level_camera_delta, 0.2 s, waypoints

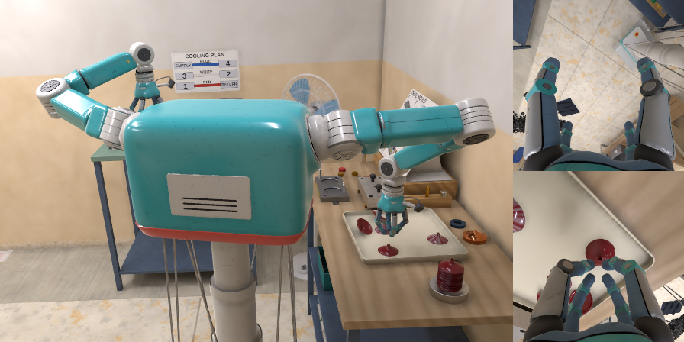R 379 720 1277, 1 100 0, -100 1 4, 19, tips 0 -16 123, 16 0 123, 0 17 123, -16 0 123. L -370 399 1515, 0 100 0, 98 0 -21, 126, tips 0 73 123, 73 0 123, 0 -73 123, -73 0 123. Base. Camera 796, -2 37 93, 100 5 0

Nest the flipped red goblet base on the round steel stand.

R498513500499500500500t500500500i500500500m500500500r500500500 L500500500 B500500501
